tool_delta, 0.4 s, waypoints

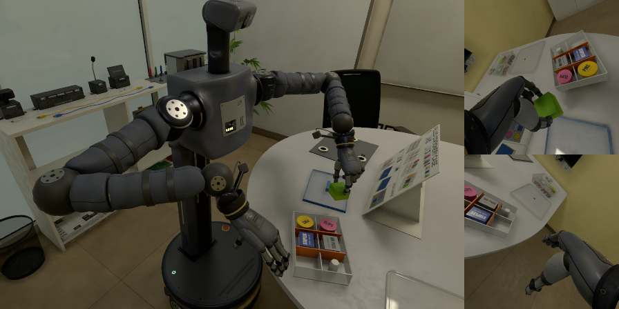R 76 530 417, 0 100 0, 90 0 -43, 96, tips 15 -12 123, 21 106 124, 4 106 125, -13 107 122, -28 104 102. L 399 579 747, 0 100 0, -18 0 98, 31, tips 15 -15 124, 15 -76 125, 6 -45 63, -10 -42 56, -22 -42 51. Base. Camera 705, 1 52 85, 100 -2 0

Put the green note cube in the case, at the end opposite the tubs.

R500500500 L603393500501501521485t501488499i501512498m500501500r500501500l500500500 B500500500
